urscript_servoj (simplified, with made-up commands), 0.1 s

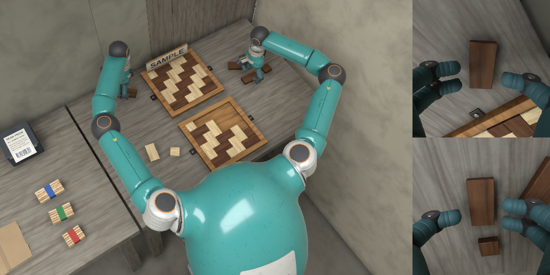R joints 115 78 -81 88 100 -87 29, 575 -311 33, 0 0 -100, 99 13 0, 44, tips 0 -31 130, 12 30 131, -12 30 131. L joints 118 46 -74 50 -88 94 1, 680 190 32, 0 0 -100, 87 -49 0, 44, tips 0 31 130, 12 -30 131, -12 -30 131. Torso joints 343. Base. Camera -292 314 1423, 42 -22 -88, -37 -93 5
right: servoj([2.0138, 1.3558, -1.4129, 1.5400, 1.7486, -1.5169, 0.5082])
right: rq_move(165)
right: set_thumb([0.000, -0.031, 0.130])
right: set_index([0.012, 0.030, 0.131])
right: set_middle([-0.012, 0.030, 0.131])
left: servoj([2.0563, 0.7963, -1.2991, 0.8702, -1.5292, 1.6337, 0.0208])
left: rq_move(166)
left: set_thumb([0.000, 0.031, 0.130])
left: set_index([0.012, -0.030, 0.131])
left: set_middle([-0.012, -0.030, 0.131])
set_torso([0.343])
set_base([0.000, 0.000, 0.0000])

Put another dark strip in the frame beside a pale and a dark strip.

right: servoj([2.0147, 1.3546, -1.4133, 1.5404, 1.7479, -1.5177, 0.5097])
left: servoj([2.0451, 0.8005, -1.2957, 0.8772, -1.5276, 1.6211, 0.0299])
set_base([0.000, 0.000, 0.0001])
